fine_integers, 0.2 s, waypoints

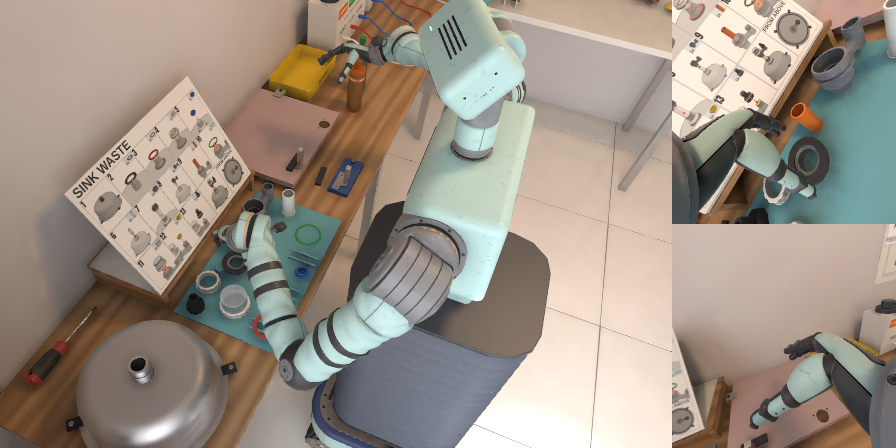R 421 -404 1057, 52 63 -57, 77 -64 0, 81, tips 13 -10 103, 18 89 104, 3 90 105. L 466 73 829, 0 0 -100, -94 34 0, 80, tips 13 6 105, 20 -85 106, 5 -87 106. Base. Camera 30 681 1839, 19 -61 -77, -93 -37 6
42140,-40419,105708,-22512,-10541,-11693,8060,1267,-1041,10328,1781,8902,10426,342,8965,10527,46572,7298,82896,-18039,25694,31,7953,1291,602,10464,1981,-8543,10554,517,-8678,10583,0,0,0

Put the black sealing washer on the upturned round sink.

42088,-40336,105743,-22462,-10457,-11750,8060,1258,-1031,10331,1785,8896,10429,337,8961,10529,46481,7353,80754,-18067,25734,-25,8060,1291,802,10364,2052,-8646,10519,517,-8678,10483,100,-49,-1
